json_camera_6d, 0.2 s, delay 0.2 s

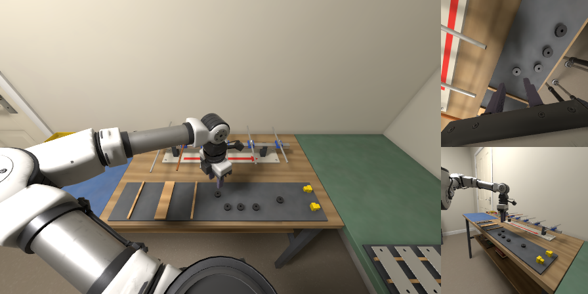R -17 118 568, 0 74 67, 62 53 -58, 38. Base. Head 0 42. Camera 1368, 0 -74 -67
{"arm": {"position": [-0.017, 0.118, 0.568], "rotation": [0.786, -0.413, 0.460, 0.618, 0.525, -0.585], "gripper": 0.038}, "base": [0.000, 0.000, 0.000], "head": [0.002, 0.731]}

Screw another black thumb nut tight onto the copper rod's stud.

{"arm": {"position": [-0.011, 0.153, 0.594], "rotation": [0.620, -0.523, 0.585, 0.785, 0.409, -0.465], "gripper": 0.038}, "base": [0.000, 0.000, 0.000], "head": [0.002, 0.731]}
